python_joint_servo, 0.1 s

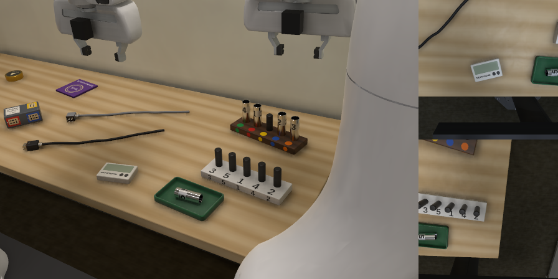R joints 22 4 6 114 -1 64 25, 557 -99 320, -2 -3 -100, 7 -100 3, 61. L joints 5 -26 6 148 3 58 8, 447 285 304, 0 0 -100, 0 -100 0, 80. Camera -190 -359 626, 72 45 -53, 49 -87 -7
right.servo_j([0.393, 0.061, 0.097, 1.990, -0.022, 1.124, 0.434])
right.gripper.move(0.061)
left.servo_j([0.082, -0.455, 0.103, 2.579, 0.053, 1.015, 0.146])
left.gripper.move(0.080)

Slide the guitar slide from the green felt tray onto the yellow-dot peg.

right.servo_j([0.435, 0.127, 0.138, 1.963, -0.058, 1.160, 0.428])
right.gripper.move(0.032)
left.servo_j([0.041, -0.470, 0.039, 2.593, 0.021, 1.018, 0.065])
